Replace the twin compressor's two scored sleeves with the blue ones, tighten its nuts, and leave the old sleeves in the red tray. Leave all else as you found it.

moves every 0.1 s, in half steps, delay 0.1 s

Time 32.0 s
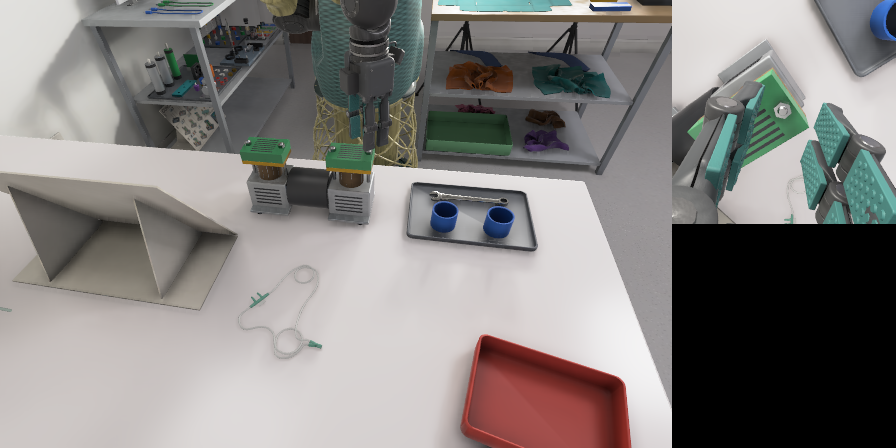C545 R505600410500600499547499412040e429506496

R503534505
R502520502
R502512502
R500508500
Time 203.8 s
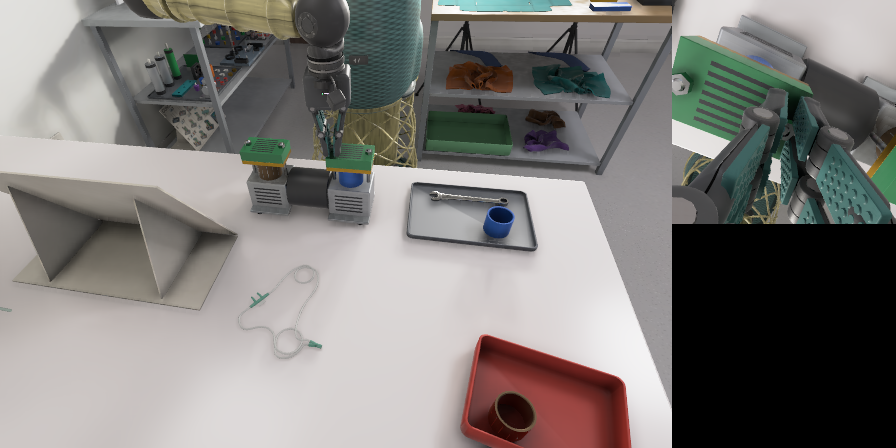C545 R487607414500600500401500510008e390551486

R500500500500600500500
R500500500500602500500
R500500500500602500500
R500500500500602500500
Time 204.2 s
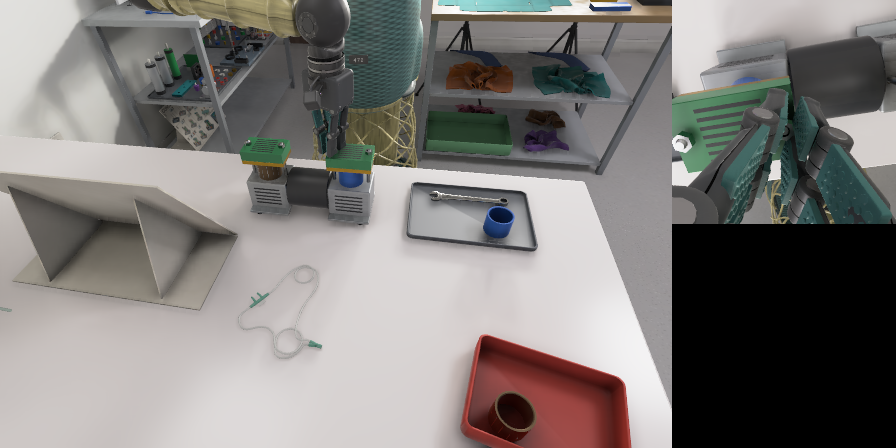C545 R487607414500600500434500575008e391545487

R500500500500602498500
R500498500500602498500
R500498500500602500500
R500498500500602500500
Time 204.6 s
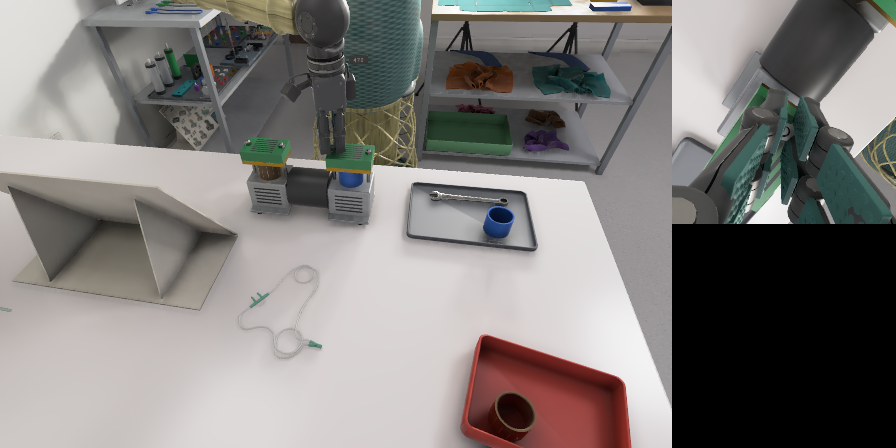C545 R487607414500600500506500600008e393538489

R500498500500604500500
R500498500500604500500e513472510
R500498500500602500500
R500498500500606500500
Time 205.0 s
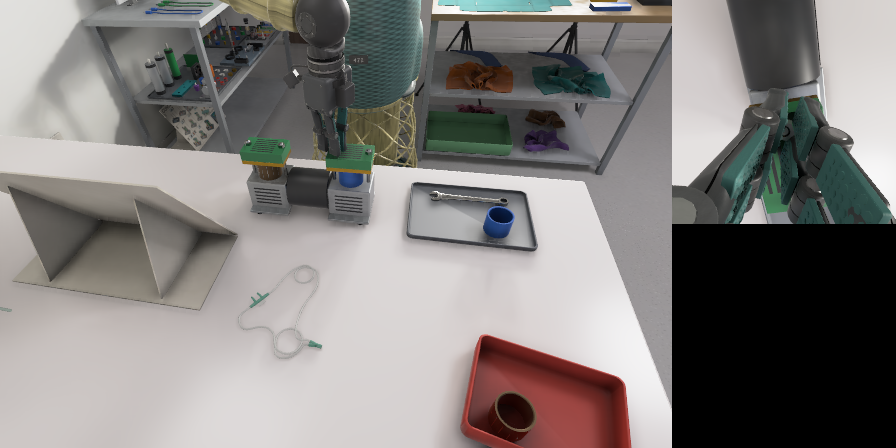C545 R487607414500600500575500566008e396532491

R500498500500608500500
R500498500500608500500
R500498500500608500500
R500498500500608500500
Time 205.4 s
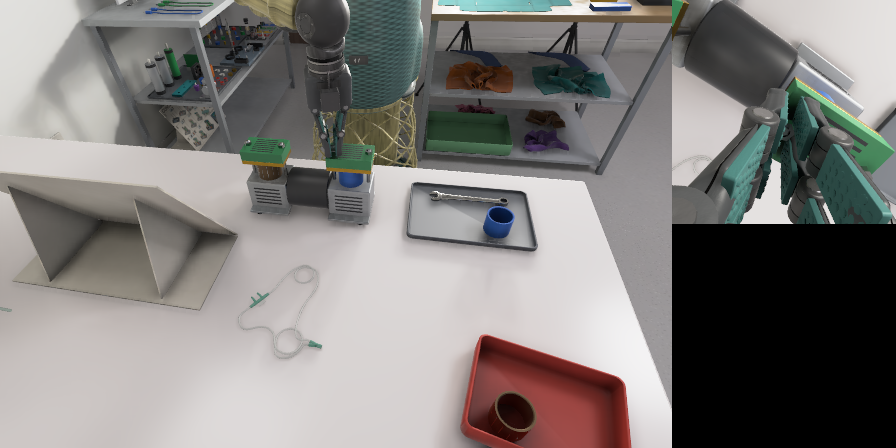C545 R487607414500600500600500491008e401523494

R500498500500608500500
R500498500500608500500
R500498500500608500500
R500498500500606500500
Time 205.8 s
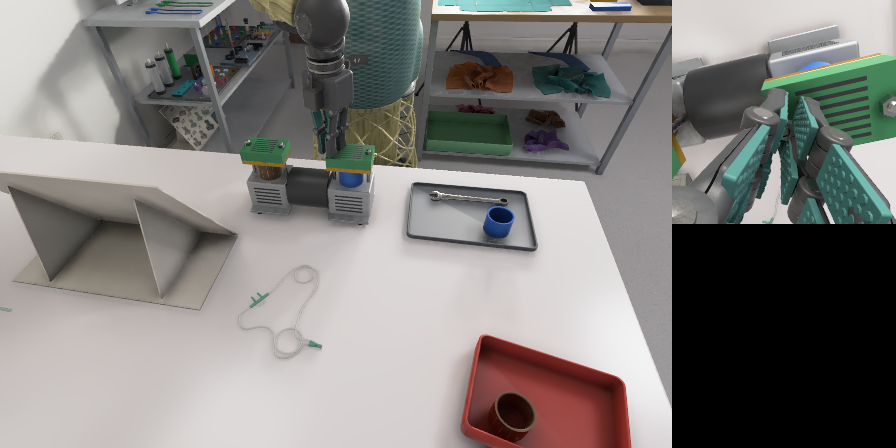C545 R487607414501600500561500421008e408514498

R500498500500608500500
R500496500500608500500
R500496500500608500500
R502496500500608500500
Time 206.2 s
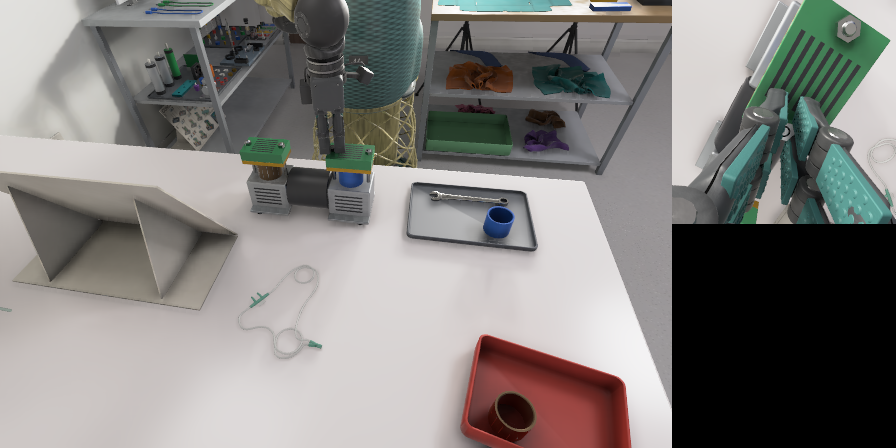C545 R487607414501600500483500401008e418504503

R500496500500590502500
R500496500500548502500
R500496500500514500500
hold
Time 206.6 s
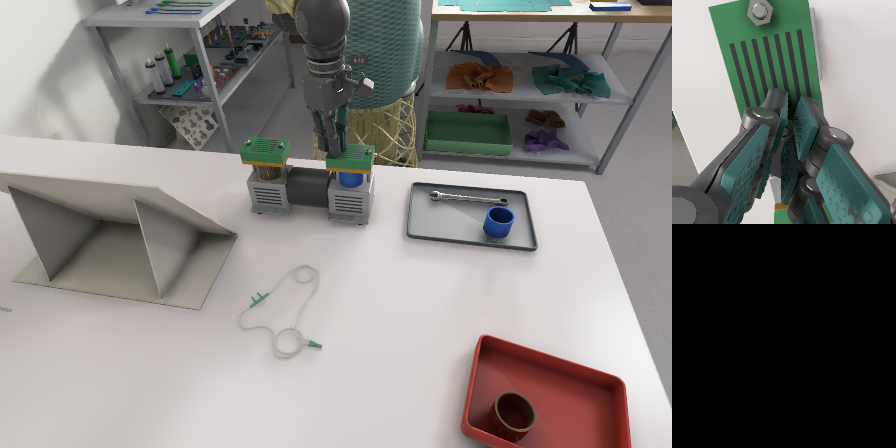C545 R487607414500600500436500423008e425499505

hold
R500496500500500500512
hold
hold
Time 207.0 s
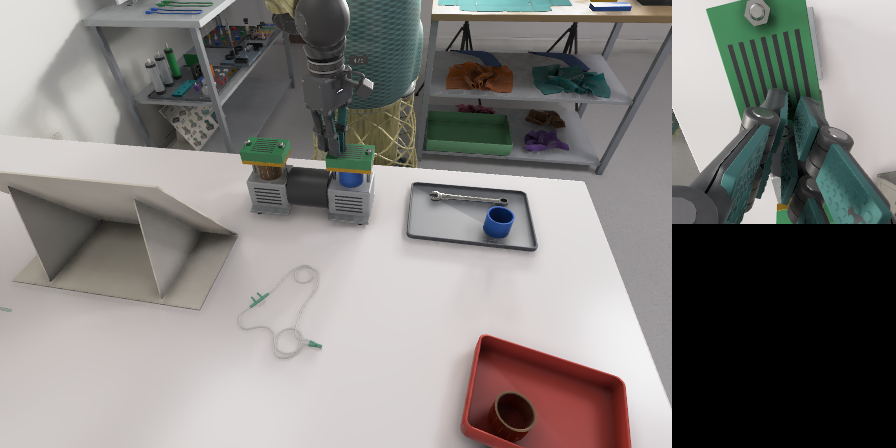C545 R487607414500600500436500423011e425499505

hold
R502502500500482500500
R502500500500442502500
R500500500500408502500
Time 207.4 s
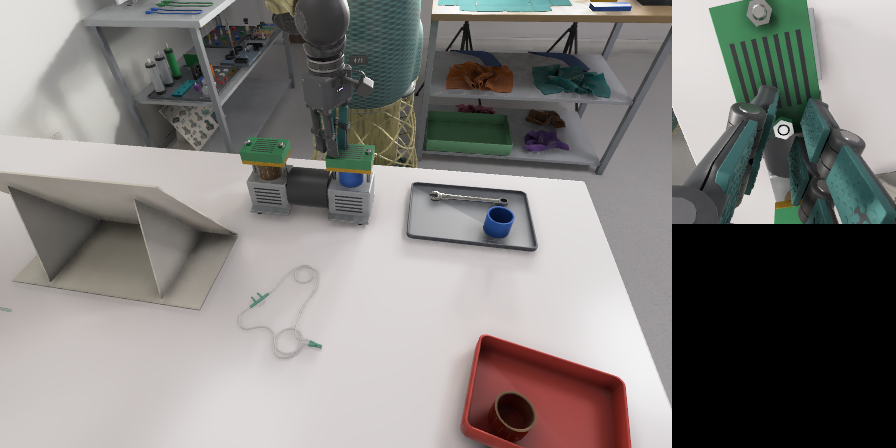C545 R487607414500600500445500416020e422501504

R498502500500396500500
R500502500500394500500
R500500500500394500500
R502500500500394502500
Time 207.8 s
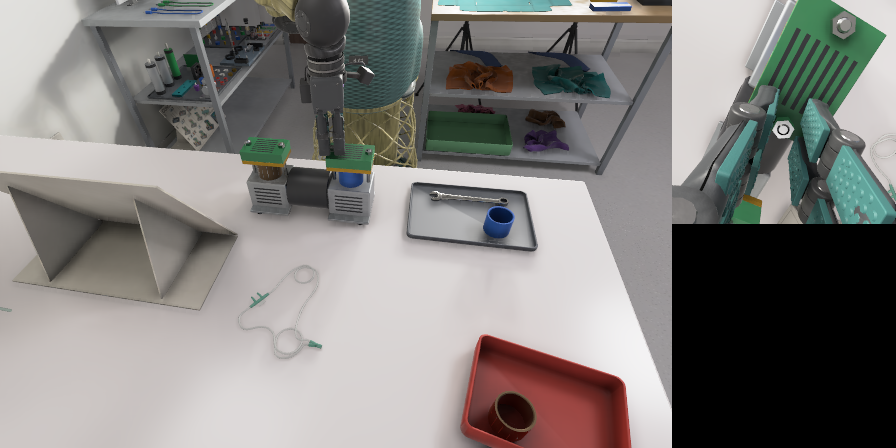C545 R487607414500600500521500402020e411511499

R500502500500396502500
R502502500500396500500
R500500500500394500500
R500500502500394500500
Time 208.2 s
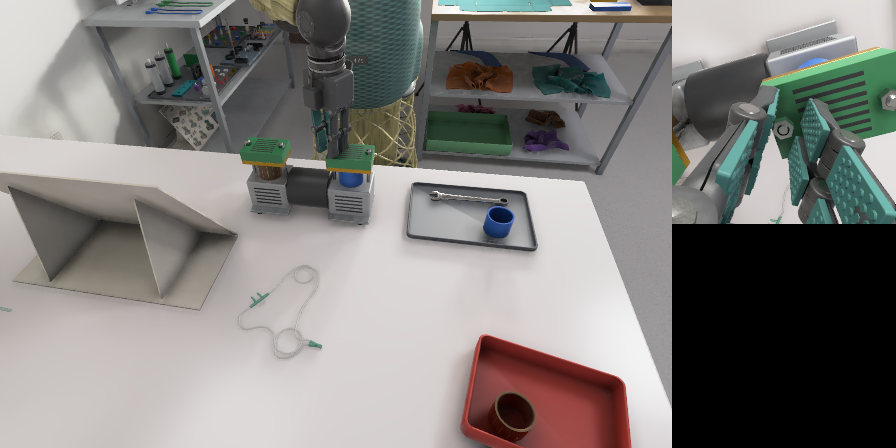C545 R487607414500600500585500447020e403520495

R502500502502396500500
R502502500500394502500
R500502500500394502500
R500500500500394500500
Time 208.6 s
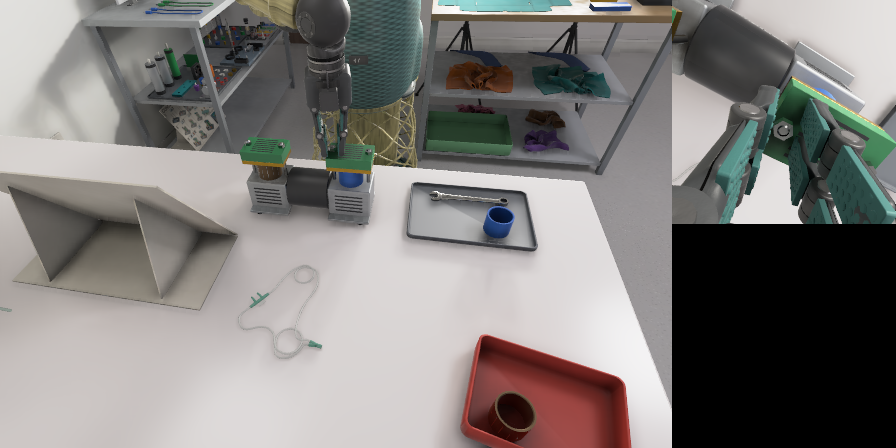C545 R487607414500600500597500524020e397529492

R502500500500394500500
R500500500500396500500
R500500500500394500500
R500500500500396502500
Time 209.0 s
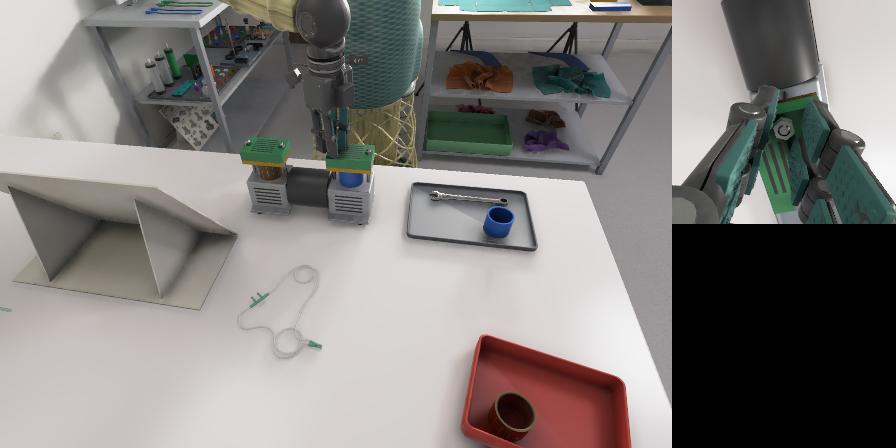C545 R487607414500600500550500587020e393537490

R502502500500394502500
R502500500500394500500
R500500502502394500500
R500500500500396502500
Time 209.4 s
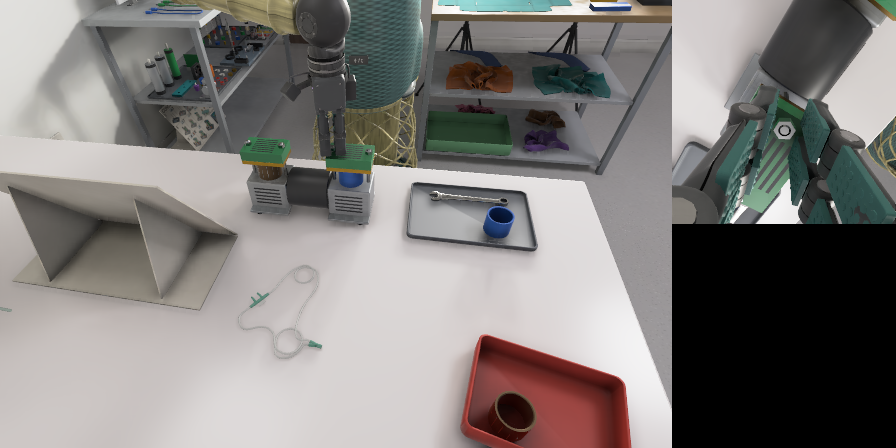C545 R487607414500600500472500596020e391544488

R502500500500394502500
R502500500500394500500
R500502500500396500500
R500500500500412500500
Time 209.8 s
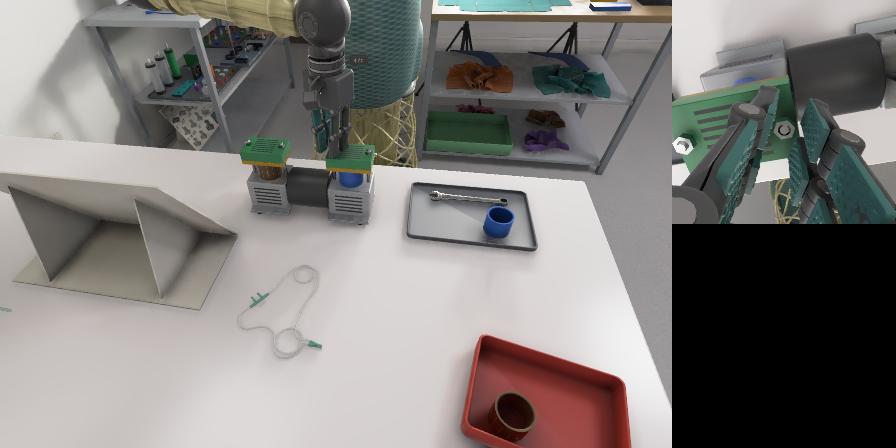C545 R487607414500600500411501546020e390550486

R502500500500452500500
hold
R500500500500498502500
R500500500500500502480
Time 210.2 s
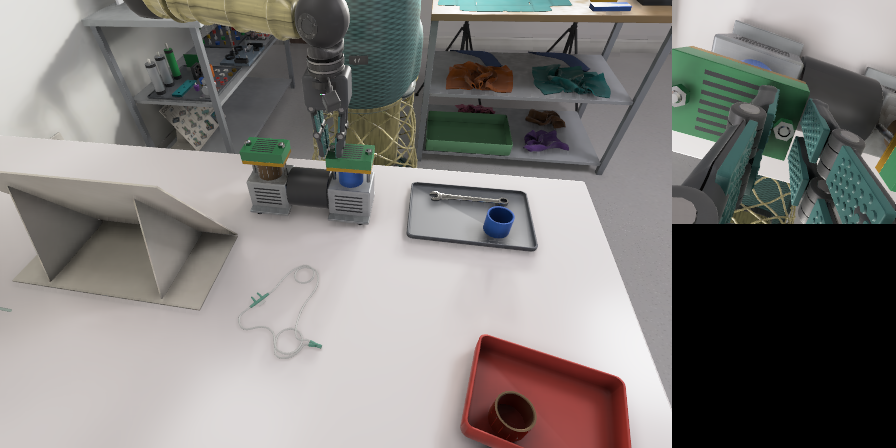C545 R487607414500600500401500517020e390551485

hold
hold
hold
hold
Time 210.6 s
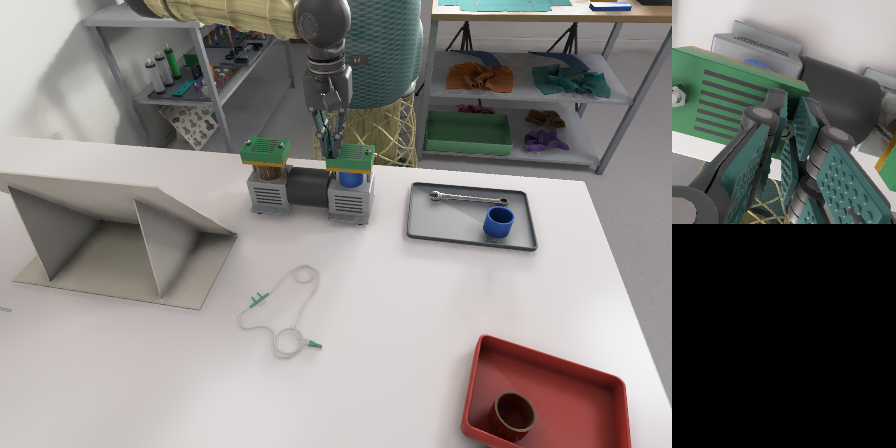C545 R487607414500600500401500517008e390551485

R500500500500530500500e500498500
R500500500500572500500
R500500500500596500500
R500500500500604498500
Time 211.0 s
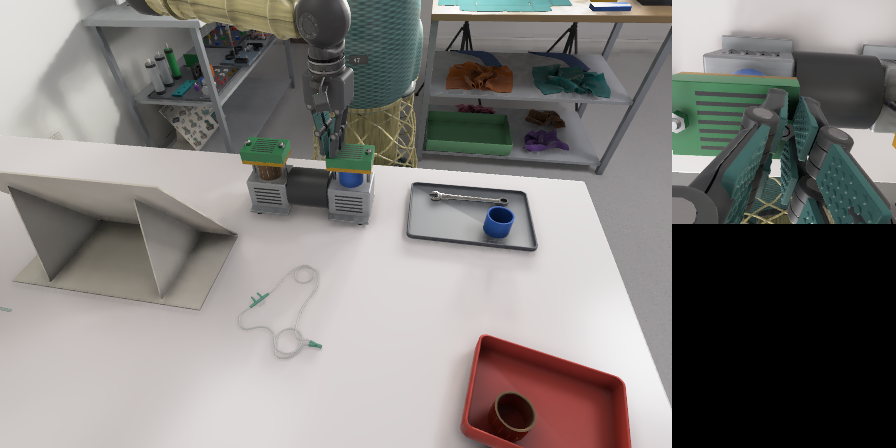C545 R487607414500600500419500558008e391548486

R500498500500604498500
R500498500500606500500
R500498500500606500500e507476507
R500498500500606500500
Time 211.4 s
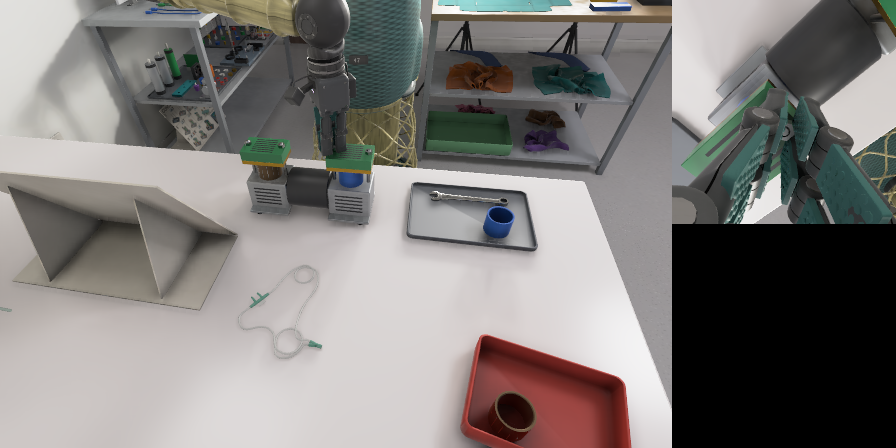C545 R487607414500600500486500599008e392542488

R500498500500604500500
R500498500500606500500
R500498500500606500500
R500498500500604500500
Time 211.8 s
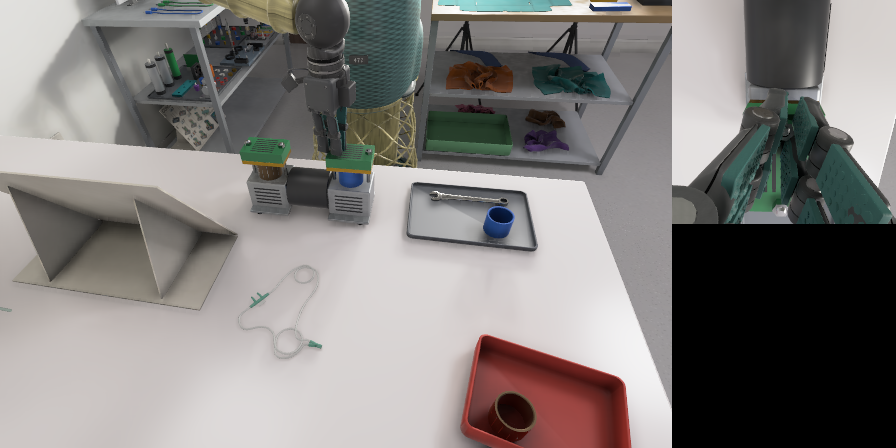C545 R487607414500600500561500579008e395535490

R500498500500606500500
R500498500500606500500
R500498500500606500500
R500498500500606500500
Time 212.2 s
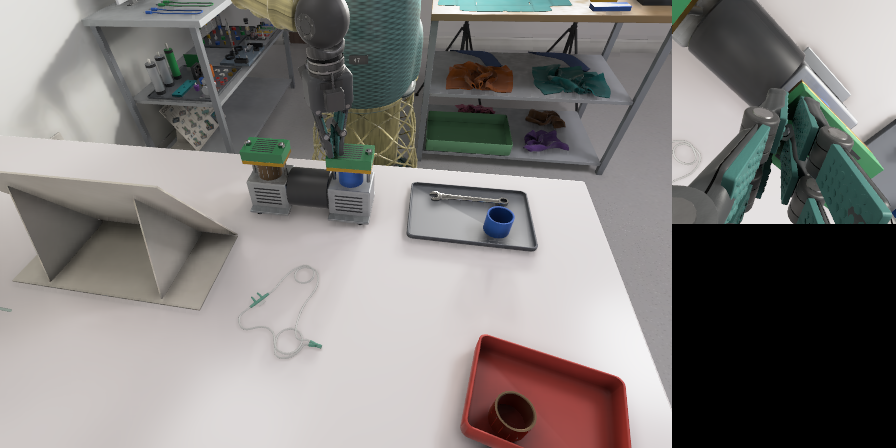C545 R487607414501600500599499511008e398527493

R500498500500606500500
R500498500500606500500
R500498500500604502500
R500498500500604502500
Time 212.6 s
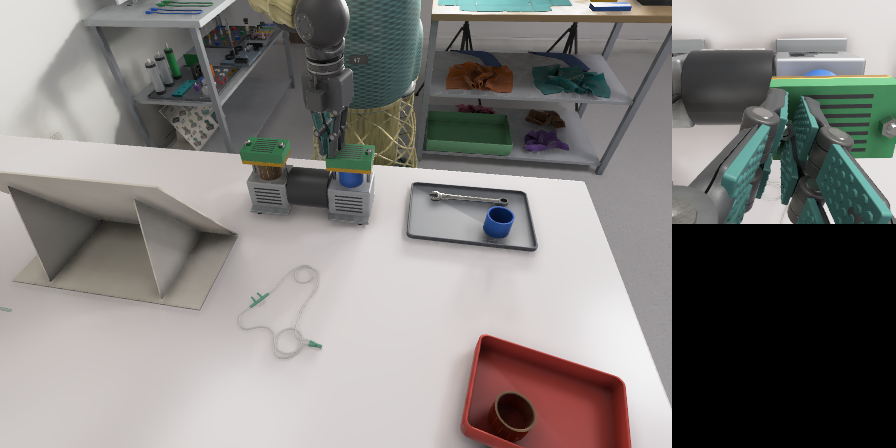C545 R487607414500600501577500436008e405518496

R500498500500606500500
R500498500500606500500
R500498500500606500500
R500498500500604500500
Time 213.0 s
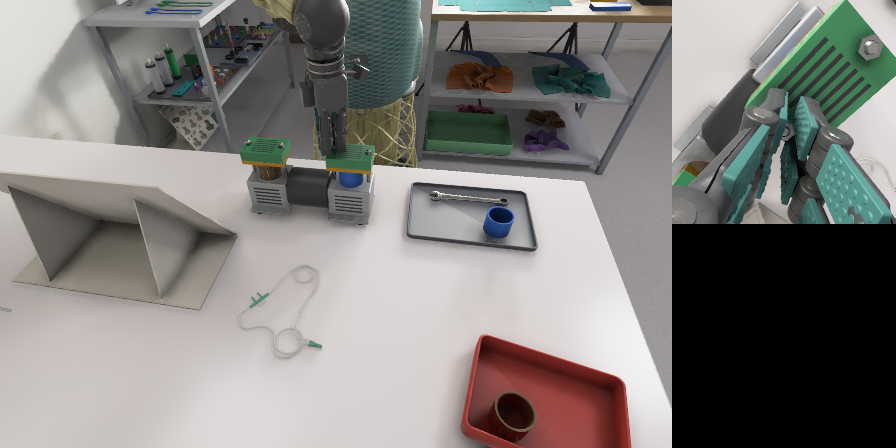C545 R487608414501600501507501400008e413508500

R502496500500606500500
R502496500500606500500
R500496500500576502500
R500496500500534502500
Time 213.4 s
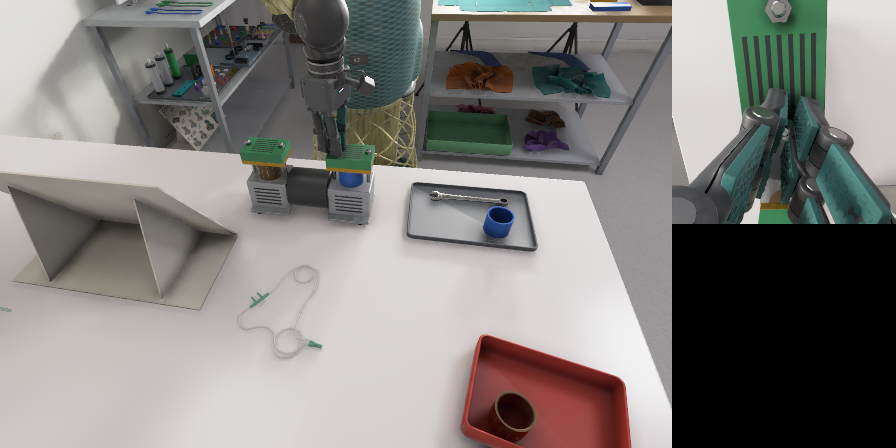C545 R487608414500600501440501420008e424500504

hold
hold
R500496500498500500512
hold
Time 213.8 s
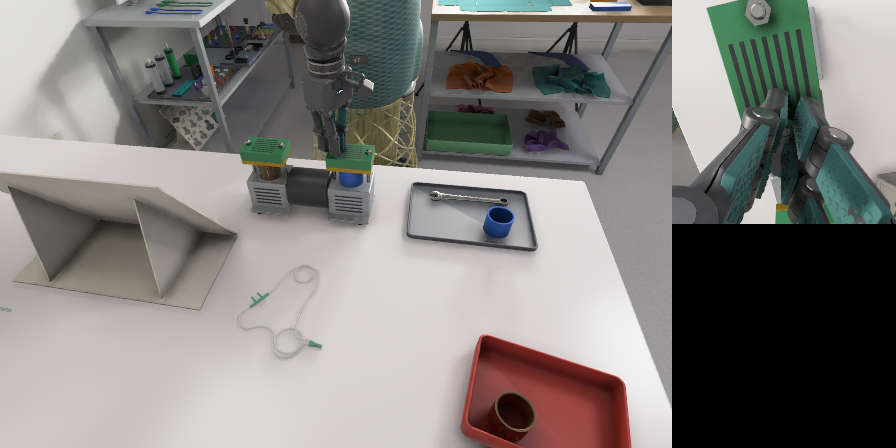C545 R487608414500600500437500423008e424500505

hold
R502500500
R502502500500488500500
R502500500500450500500
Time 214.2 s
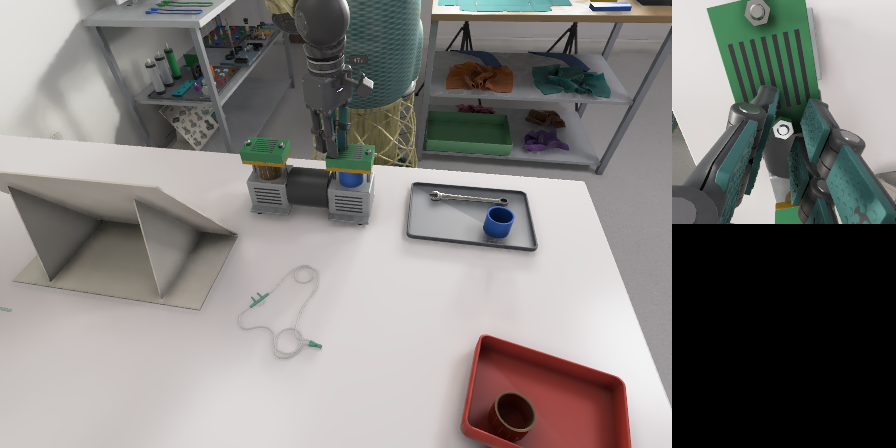C545 R487607414500600500439500420020e424500505

R500500500500412502500
R498502500500398502500
R500502500500396500500
R500500500502394500500
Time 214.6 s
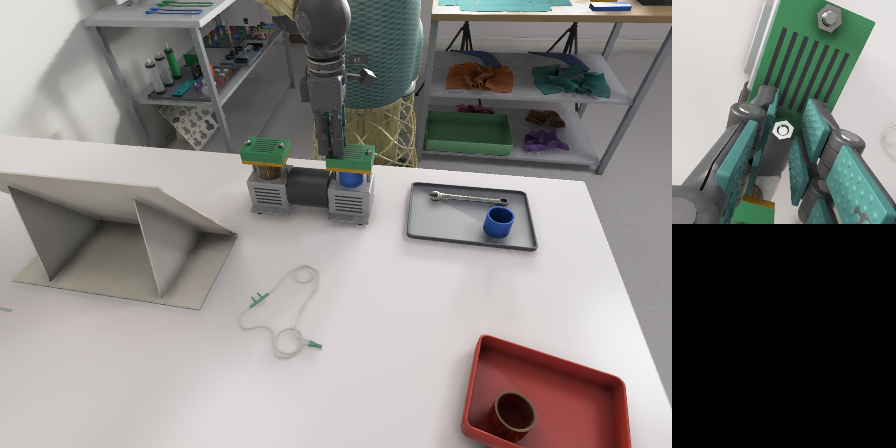C545 R487607414500600500507500400020e413508500

R500500500502394502500
R500502500500396500500
R502500502500394500500
R500500500500394500500
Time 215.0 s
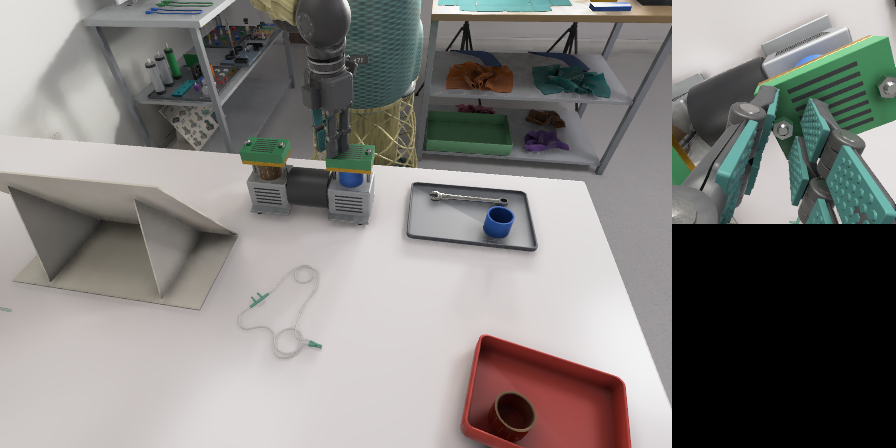C545 R487607414500600500577500436020e404518496

R502502500500394500500
R500502500500396500500
R500500502500394500500
R500500502500394500500
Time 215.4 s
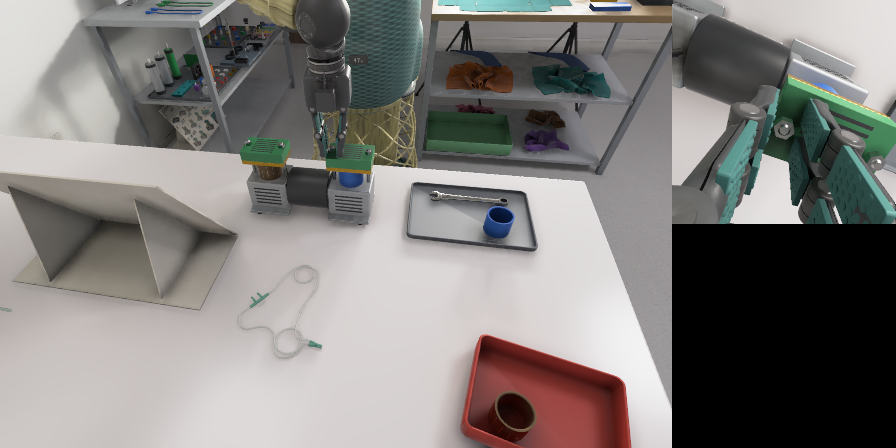C545 R487607414500600500599500512020e398527493

R502502500500396502500
R502500500500394502500
R502502500500394500500
R500502500500394500500
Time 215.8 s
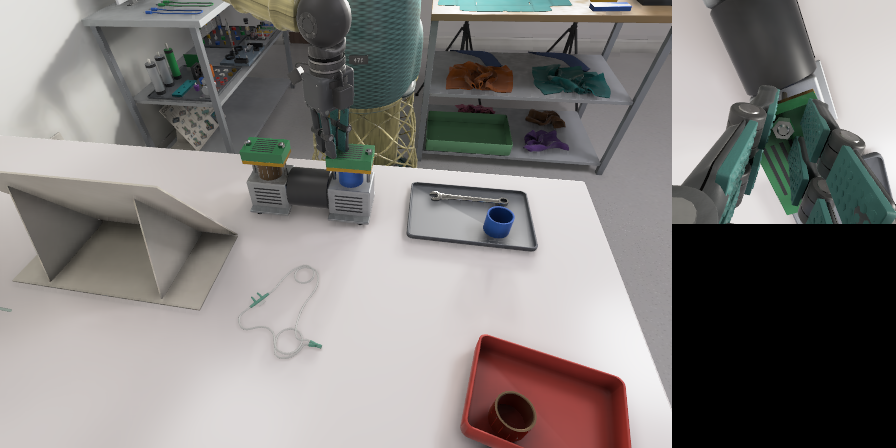C545 R487607414500600500561500580020e395535490

R498502500500394500500
R500502500500396500500
R500502500500394502500
R502502500500394502500
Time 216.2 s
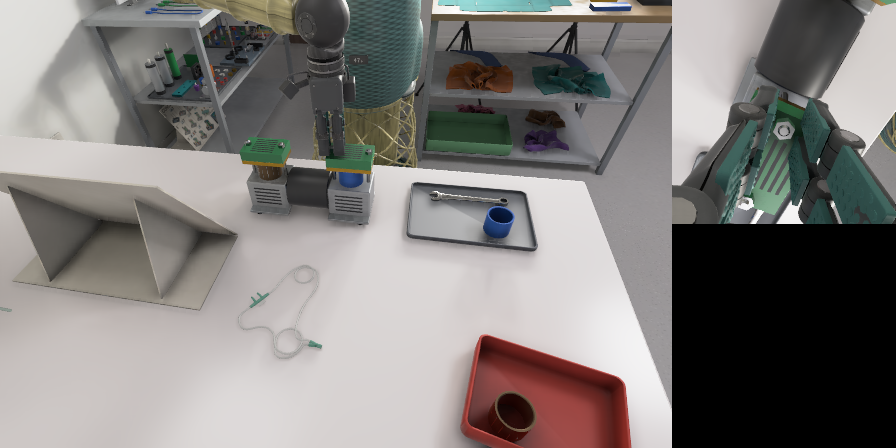C545 R487607414500600500484500599020e392542488

R500502500500396500500
R500502500500394500500e492536489
R500502500500396502500
R500502500500398502500
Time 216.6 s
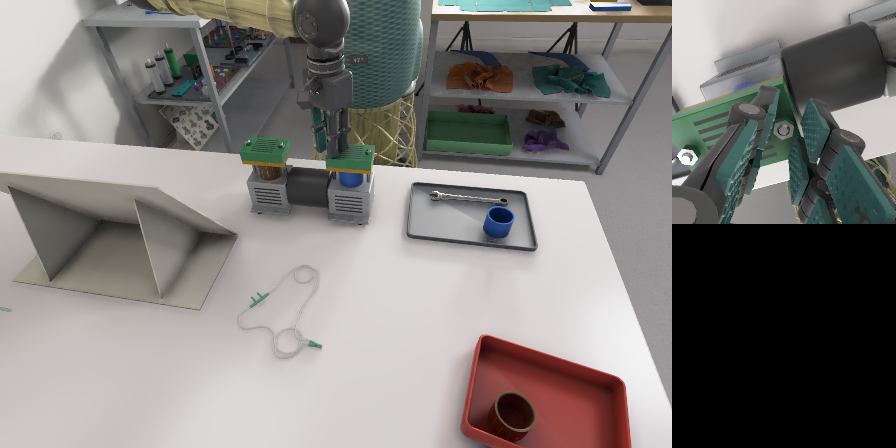C545 R487607414500600500418500558020e390549486

R500502500500404502500
R500502500500442500500
R502502500500480500500
hold
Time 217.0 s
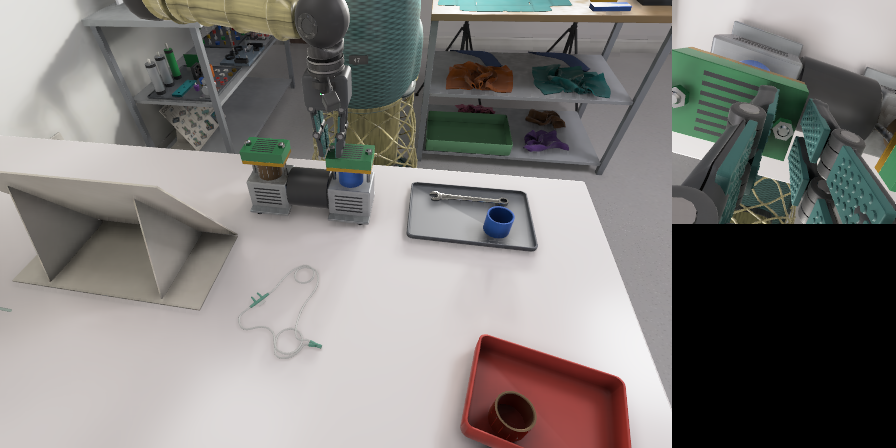C545 R487607414501600500401501515020e389552485

hold
R502502502500502500480
hold
hold
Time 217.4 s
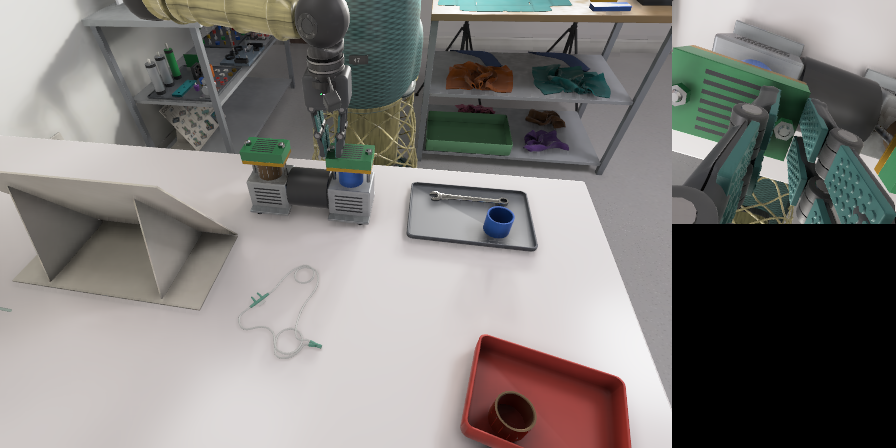C545 R487607414501600500401501516009e389552485

hold
R500500500500508502500
R500500500500542500500
R500500500500580500500
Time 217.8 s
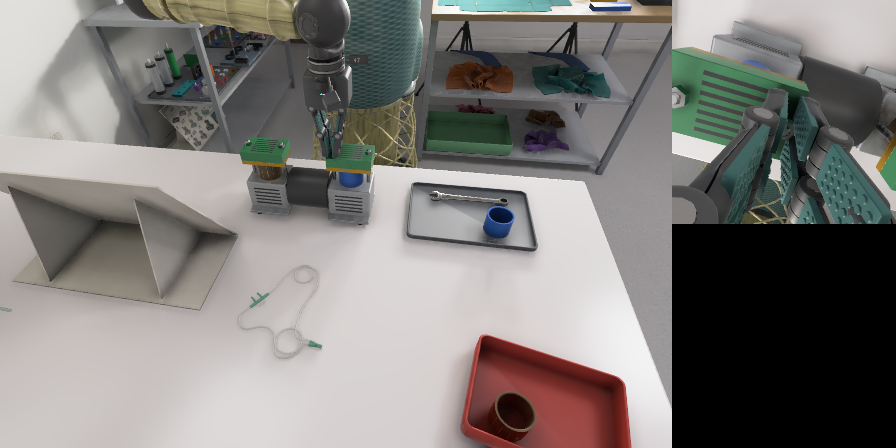C545 R487607414500600500404500529008e390551486

R500500500500600500500
R500500500500604500500e505480505
R500500500500604500500
R500500500500606500500
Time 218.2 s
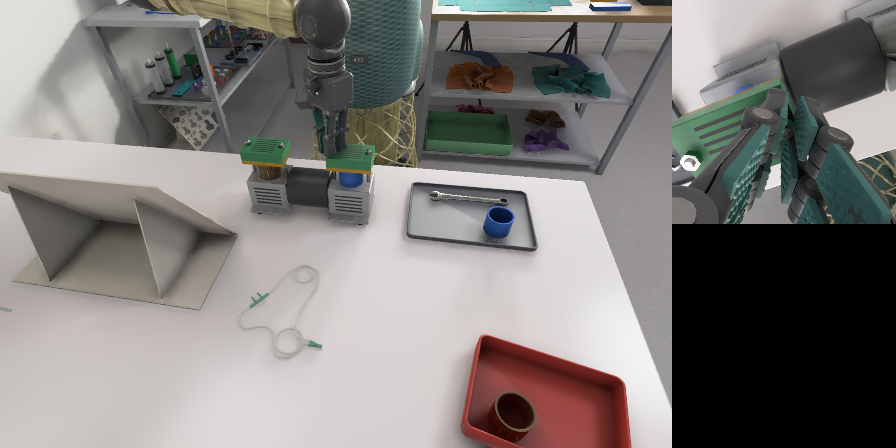C545 R487607414500600500452500588008e391546487

R500500500500606500500
R500500500500606500500
R500500500500606500500
R500500500500606500500
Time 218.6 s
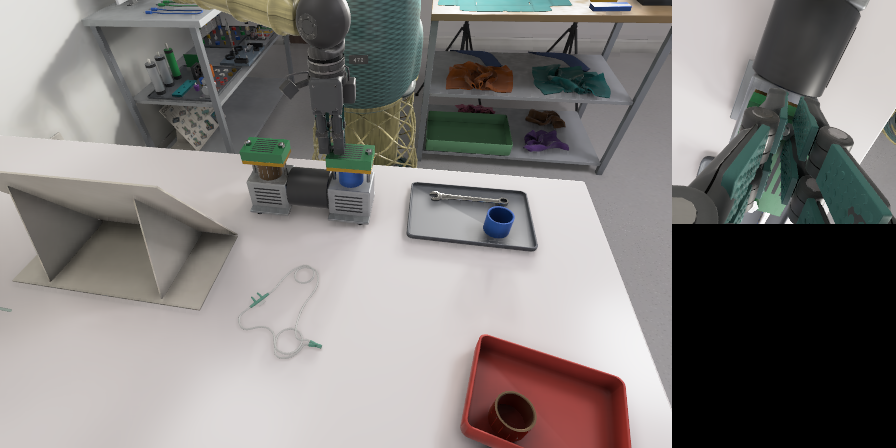C545 R487607414500600500530500595008e393539489

R500500500498606500500
R500500500498606500500
R500500500500604500500
R500500500500604500500
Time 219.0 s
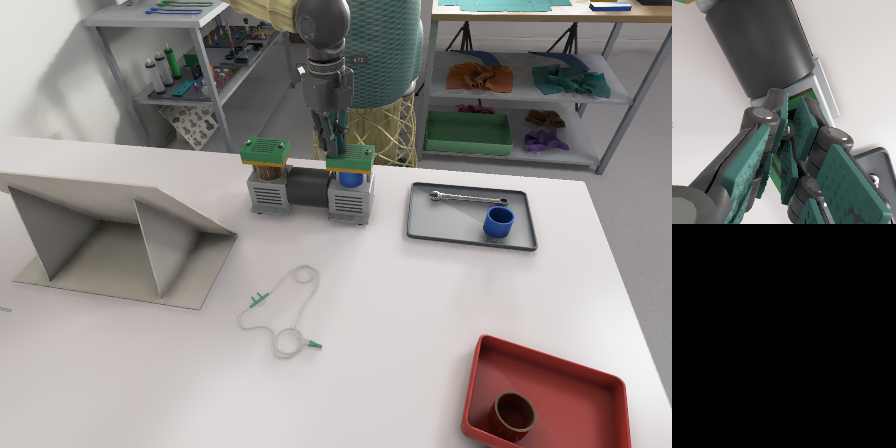C545 R487607414500600501590500544008e396531491

R500500500500604500500
R500500500500606500500
R500500500500606500500
R500500500500606500500e524462514
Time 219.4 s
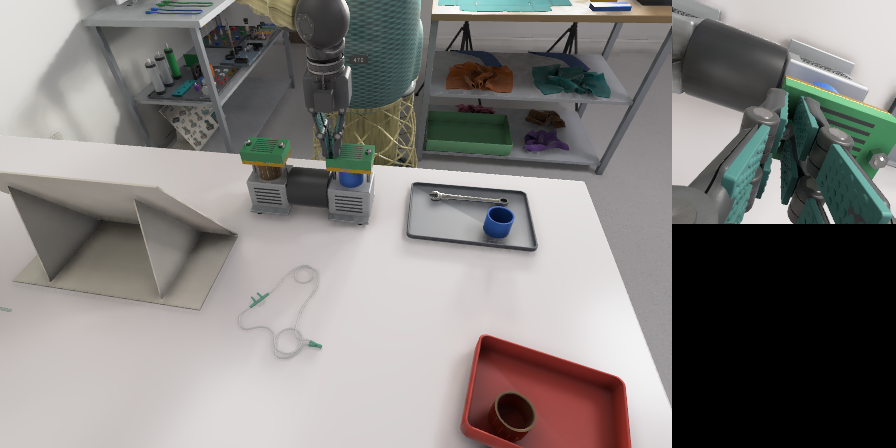C545 R487607414501600501594500467008e401523494

R500500500500606502500
R500500500500606502500
R500500500500606500500
R500500500500606500500
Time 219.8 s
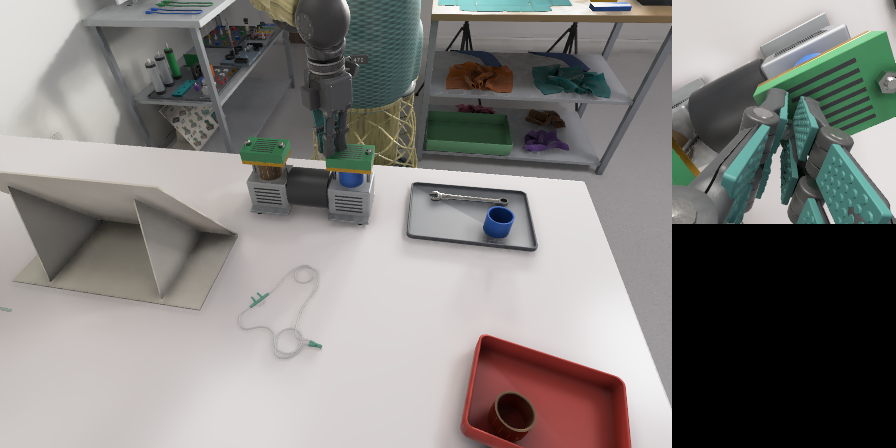C545 R487608414500600500541500409008e408514498

R500500500500606500500
R500500500500604500500
R502498500500604500500
R500498500500600500500
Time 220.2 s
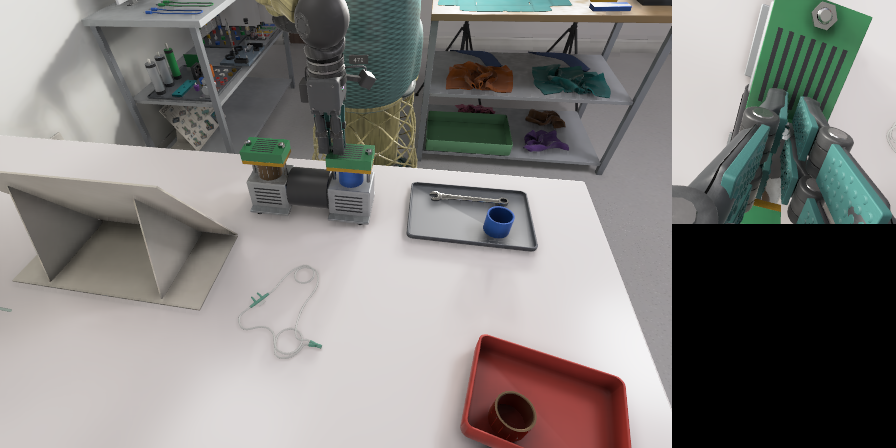C545 R487608414501600501463501407008e418504502

R500498500500566502500
hold
hold
R500498500498500500500
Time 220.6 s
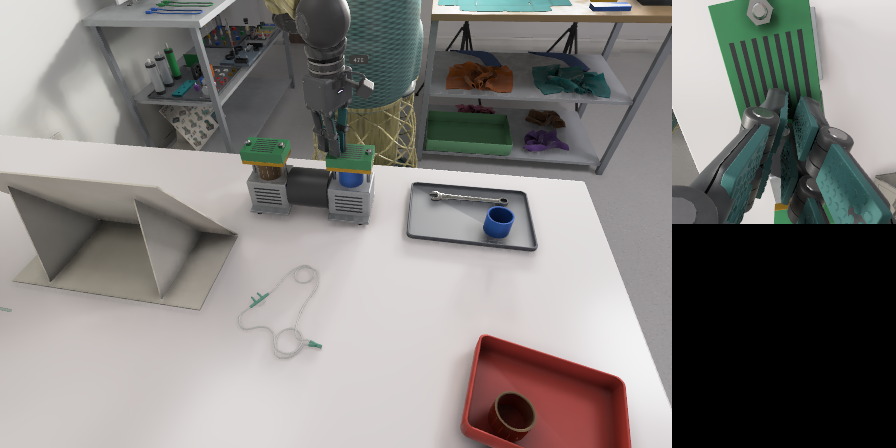C545 R487608414500600501438500422008e423501504

hold
hold
R500498500500500500512
hold
hold
